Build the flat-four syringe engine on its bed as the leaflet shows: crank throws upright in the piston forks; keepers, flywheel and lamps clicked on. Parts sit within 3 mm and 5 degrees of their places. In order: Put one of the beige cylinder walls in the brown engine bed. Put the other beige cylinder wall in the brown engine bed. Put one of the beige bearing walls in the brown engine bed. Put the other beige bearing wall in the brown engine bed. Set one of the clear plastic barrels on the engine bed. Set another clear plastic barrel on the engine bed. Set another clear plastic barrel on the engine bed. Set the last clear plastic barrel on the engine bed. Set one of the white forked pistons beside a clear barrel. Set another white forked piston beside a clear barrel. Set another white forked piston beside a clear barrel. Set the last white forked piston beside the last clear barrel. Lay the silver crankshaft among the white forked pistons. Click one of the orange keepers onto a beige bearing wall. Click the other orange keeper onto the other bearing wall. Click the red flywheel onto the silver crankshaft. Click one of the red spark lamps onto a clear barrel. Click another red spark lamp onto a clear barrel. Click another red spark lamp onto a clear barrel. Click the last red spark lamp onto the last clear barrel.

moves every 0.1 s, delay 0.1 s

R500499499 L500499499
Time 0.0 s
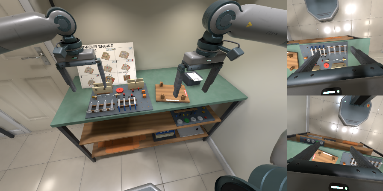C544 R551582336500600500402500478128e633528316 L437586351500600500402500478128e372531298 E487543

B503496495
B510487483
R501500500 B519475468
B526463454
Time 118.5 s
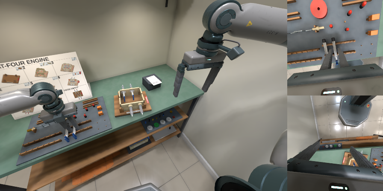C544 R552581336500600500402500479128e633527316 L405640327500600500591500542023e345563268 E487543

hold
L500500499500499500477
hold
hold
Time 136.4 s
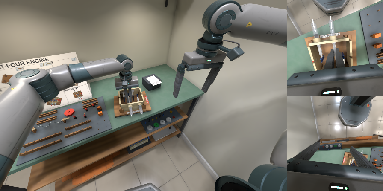C544 R551581336500600500402500479128e632527316 L478632372500600499402500478008e410559322 E487543

L502500484498500499500
hold
hold
hold
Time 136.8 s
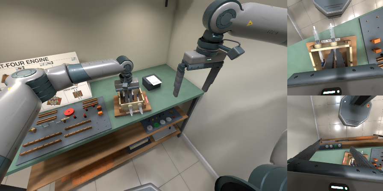C544 R551581336500600500402500479128e632527316 L478632368501600498402500478008e408559321 E487543

L500499499500500500511
hold
hold
hold
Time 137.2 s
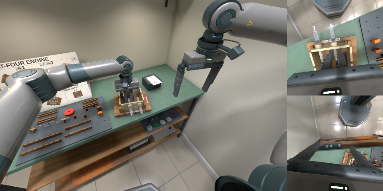C544 R551581336500600500402500479128e632527316 L479632368501600497402500478019e408559321 E487543

L499497499
L499487498
L498477498500501500500
L493472497500502500500
L485474495501504500500
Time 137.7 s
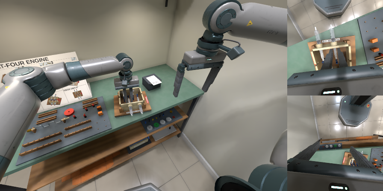C544 R551581336500600500402500479128e632527316 L478627368501600497402500479019e408557321 E487543

L472479490500508500500
L459483486500511500500e465490486
L444488481500516500500e450492477
L432492477501519500500e443495471
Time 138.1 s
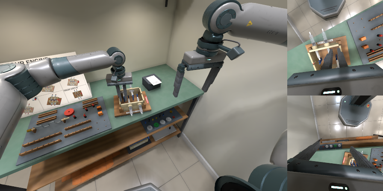C544 R551582336500600500402500479128e632527316 L468621365500600498401500489019e400554318 E487543

L424497474500522500500e438501464
L421499473500522500506e437504458
L420502473500523500500e440503454
L420505472500523500500
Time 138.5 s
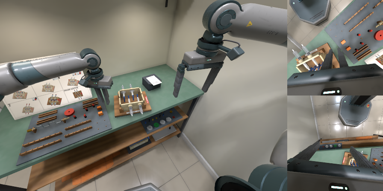C544 R551582336500600500402500479128e633528316 L442620357500600499401501515025e378553306 E487543

L421507472499523500500
L421506473499522500500
L421508473500523500500e458505447
L420509473500523500500e461504444
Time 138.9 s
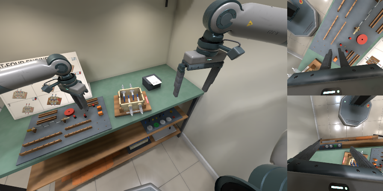C544 R552581336500600500402500479128e633527316 L418621349501600499408501539025e358554288 E487543

L421510473500523500500e465504444
L421511473500522501500e470505445
L421511474501523501500
L422511474501523501500
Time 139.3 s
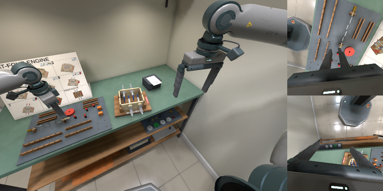C544 R552582336500600500402500479128e633527316 L386626339501600499424501565025e345556268 E487543

L424511474500522500500
L427510475500521501500
L436510478500519501500
L446509482501516501500e493499474
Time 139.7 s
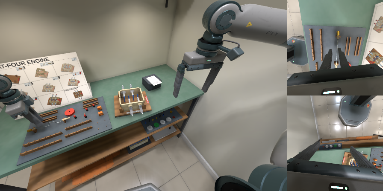C544 R552582336500600500402500479128e633527316 L363630332501600499442501581025e338558250 E487543

L459506486501512501500e496499483
L470504489501508501500
L483502493500505501500
hold
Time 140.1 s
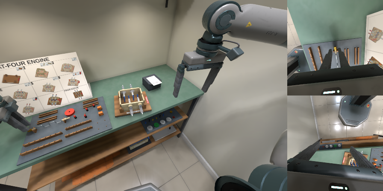C544 R552582337500600500402500479128e633527316 L345633326500600500457500590025e336558242 E487543

hold
hold
hold
hold
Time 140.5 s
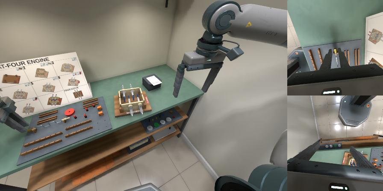C544 R552582336500600500402500479128e633527316 L344633326500600500458500591025e336558241 E487543

L502498500
L503498500
hold
hold
hold
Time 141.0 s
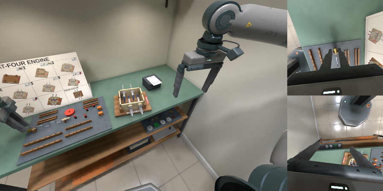C544 R552582336500600500402500479128e633527316 L344633326500600500458500591025e336558242 E487543

L500508499
L500516499
L501521499
L501518499
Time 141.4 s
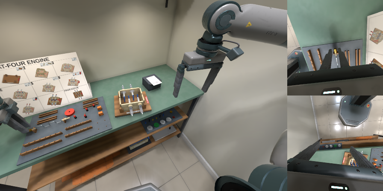C544 R552582337500600500402500479128e633527316 L344636326500600500458500591025e336559242 E487543

L501512499
L500507499
hold
hold
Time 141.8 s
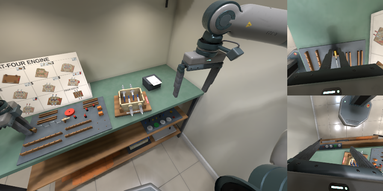C544 R552582336500600500402500479128e633527316 L345641326500600500458500591025e336561242 E487543

hold
L501499500500500500475
hold
hold
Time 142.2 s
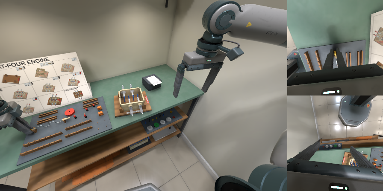C544 R552582336500600500402500479128e633527316 L344642326500600500458500591013e336561242 E487543

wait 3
L501489499
L503481500
L512475505501501500500
L525475510
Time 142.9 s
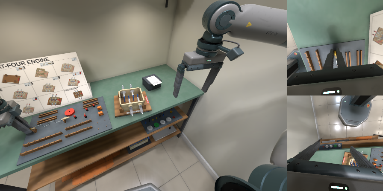C544 R552582336500600500402500479128e633527316 L345639326500600500458500591012e336560242 E487543

L542476518500502500500e506492526
L556475524500503500500e509491536
L567477529499504500500e513491545
L571479530500504499500e516494550
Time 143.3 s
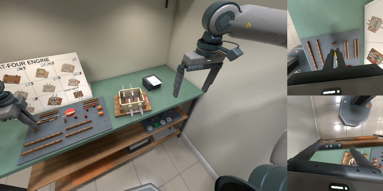C544 R552582337500600500402500479128e633528316 L357631332500600500460500591012e337558249 E487543

L573481531500504499500e521495554
L572482531500504499500e524494554
L573483531500504500500e528493556
L573485531500504500500e532493556
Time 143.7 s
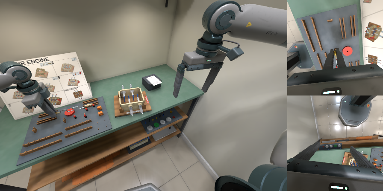C544 R552582336500600500402500479128e633527316 L382624342500600500464500593012e344555266 E487543

L574486532500505499500e536494556
L573488532500505499500e540495555
L573489532501504499500e545496555
L573492531501504500500e549495553
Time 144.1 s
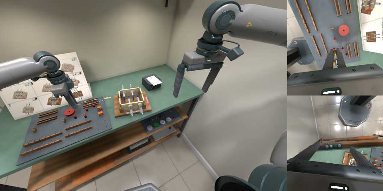C544 R552582336500600500402500479128e633527316 L407619354500600499469501595012e356553286 E487543

L574493531501504500500
L573495531501504500500
L568498529501504499500
L561502526501504499500
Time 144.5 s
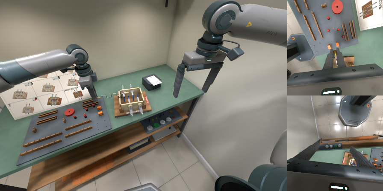C544 R552582336500600500402500479128e633527316 L430617363499600499473501596012e375551304 E487543

L551507522
L542510518501502500500e541505523
L529514512e530506516
L517514507501501500500
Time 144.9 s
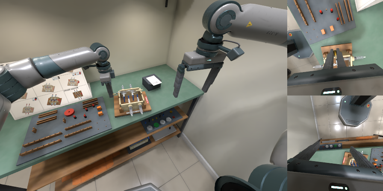C544 R551582336500600500402500479128e632527316 L453619373500600499477501597012e391552315 E487543

L507510503
L502505500
hold
hold
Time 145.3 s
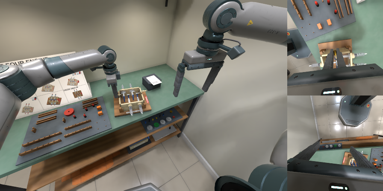C544 R551581336500600500402500479128e632527316 L458622375499600500478500598012e396554317 E487543

hold
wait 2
L498499499
hold
L498499499
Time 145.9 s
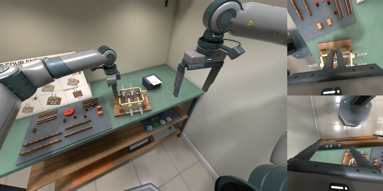C544 R551581336500600500402500479128e632527316 L458622375499600500478500598012e396554317 E487543

hold
hold
L499501498
L499503498
L499508498
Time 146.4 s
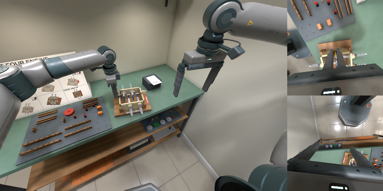C544 R551581336500600500402500479128e632527316 L457623375499600500478500598012e395554317 E487543

L499512499500500499500
L499515499
L499515499
L499515498
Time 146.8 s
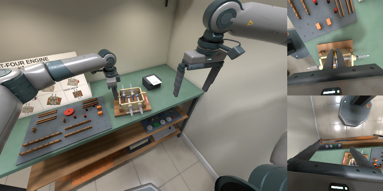C544 R551581336500600500402500479128e632527316 L457627375500600500478500598012e395556316 E487543

L499514499
hold
L500504499
hold
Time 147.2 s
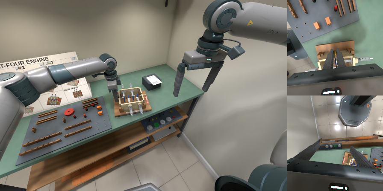C544 R551581336500600500402500479128e632527316 L457632375500600500478500598012e395559316 E487543

hold
L500500498500500500511
hold
L499500499
L499499499
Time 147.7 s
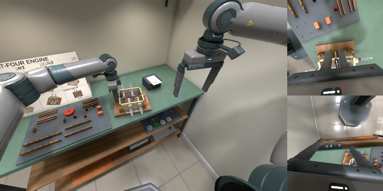C544 R551581336500600500402500479128e632527316 L457632375500600500478500598023e395560316 E487543

L499494499
L499484499
L498477498
L497476496
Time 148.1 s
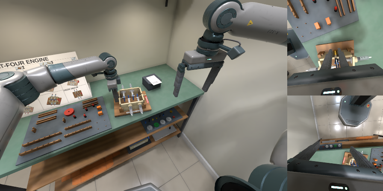C544 R551581336500600500402500479128e632527316 L457630375500600500478500598023e395559316 E487543

L493481493500499500500
L488487489500497500500e488492494
L481494484500495500500e482495491
L475501478500493500500e474500486
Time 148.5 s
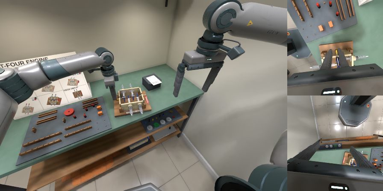C544 R551581336500600500402500478128e632527316 L454624373500600500476500597023e392556315 E487543

L469507473500492500500e467504481
L465513469500491500500e464508477
L464516468500491500507e464510475
L466517470499491500500e468511476
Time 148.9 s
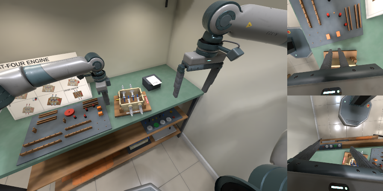C544 R551582336500600500402500479128e632527316 L445626365500600501468499595023e381556309 E487543

L471515475499493499500e474509479
Re498503502 L478512480499494500500
L485508487
L492504493500498500500
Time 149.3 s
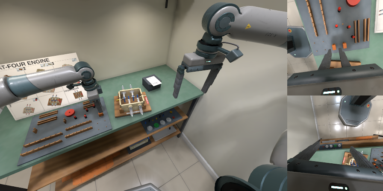C544 R552583336500600500402500479128e633528316 L435633357500600500459500591030e371560301 E487543

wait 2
L500499498
hold
L500503499
L500512499
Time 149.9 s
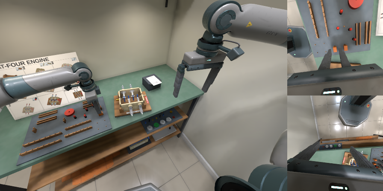C544 R551582336500600500402500479128e633528316 L433633355500600500458500591030e369560299 E487543

L500518498
L500520498
L500515499
L500510499
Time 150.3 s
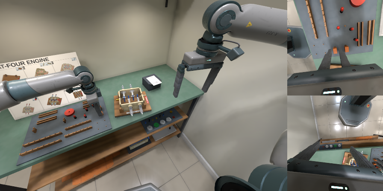C544 R551582336500600500402500479128e633528316 L433638355500600500458500591030e369563299 E487543

L500505499
hold
hold
L499499499500500500470
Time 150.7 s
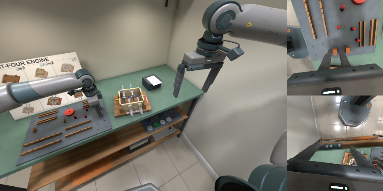C544 R551582336500600500402500479128e633528316 L433641355500600500458500591030e369565299 E487543

hold
hold
L500499499
hold
hold
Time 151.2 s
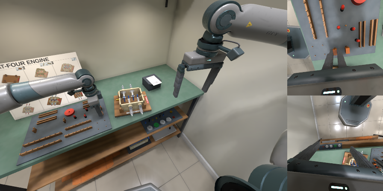C544 R552582336500600500402500479128e633528316 L433641355500600500458500591015e369565299 E487543

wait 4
L501492499e500493501
L501485500500499500500
L504481502500494500500
L509482506500488500500
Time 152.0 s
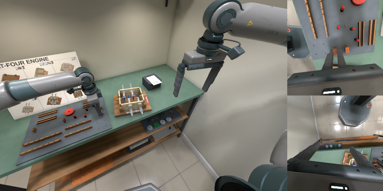C544 R552581336500600500402500479128e633527316 L433638355500600500457500590015e369562299 E487543

L518481512500477500500
L524478517500468500500
L530474522500460500500
L533472524501456500500
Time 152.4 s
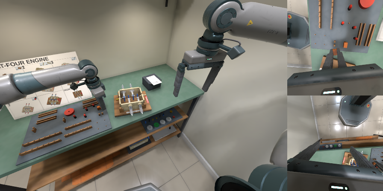C544 R552581336500600500402500479128e633527316 L440631360500600500433500574015e374559303 E487543

L534472525501454500500e536486525
L534473525501454500500e537483523
L531477523501457500500
L529483520500460500500
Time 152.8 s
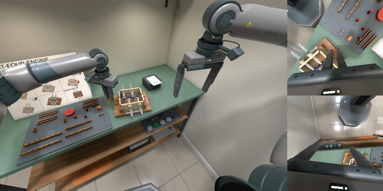C544 R551582336500600500402500478128e632527316 L452622368500600500404500527015e386555312 E487543

L524487517501467500500
L519493513501473500500
L513501509501480500500
L509506506500486499500
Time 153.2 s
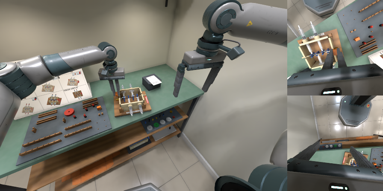C544 R551581336500600500402500479128e632527316 L460618374499600500401499488015e396552317 E487543

hold
hold
hold
L500499499501500500500
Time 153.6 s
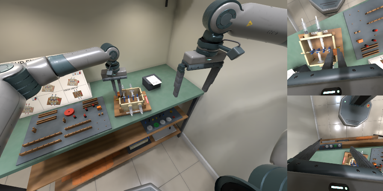C544 R551581336500600500402500479128e632527316 L462620376500600500402500479015e399553318 E487543

hold
hold
L499501499
L499502499
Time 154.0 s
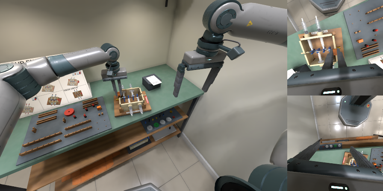C544 R551581336500600500402500479128e632527316 L462620376500600500402500479015e399553318 E487543

L499505499
L499508499
L499510499
L500510499
